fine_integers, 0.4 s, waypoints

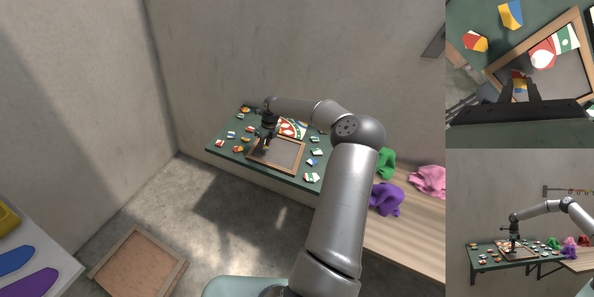R 664 -14 61, 0 0 -100, 59 -81 0, 28. Camera 14 154 665, 72 4 -70, 5 -100 0
66388,-1389,6069,29813,9787,-21,2811

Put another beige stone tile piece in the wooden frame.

67846,-296,6649,31392,-145,100,2217
